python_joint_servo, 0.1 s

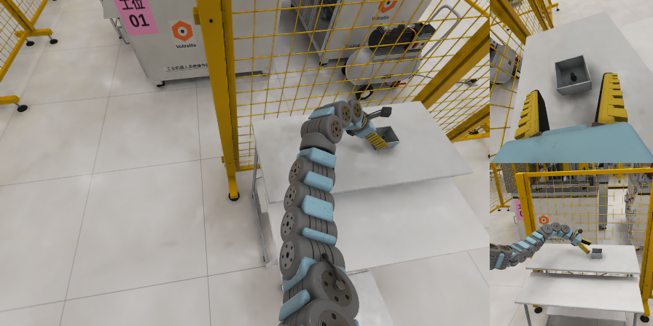R joints 54 19 -18 10 113 26 63, 668 -554 810, 0 -81 -59, -100 1 0, 92. Torso joints 97. Camera 284 -10 1428, 47 -8 -88, -16 -99 0
arm.servo_j([0.943, 0.340, -0.320, 0.178, 1.978, 0.456, 1.102])
arm.gripper.move(0.092)
torso.move(0.097)

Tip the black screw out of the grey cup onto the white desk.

arm.servo_j([0.940, 0.348, -0.291, 0.155, 2.010, 0.436, 1.159])
